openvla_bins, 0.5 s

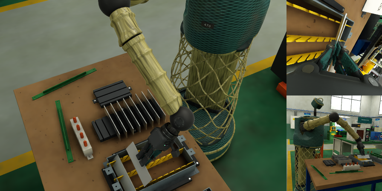R -1 240 1195, -59 69 42, -69 -16 -71, 2. Base. Camera 1166, 0 -65 -76

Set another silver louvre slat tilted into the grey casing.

116 142 136 123 126 123 0 128 128 128
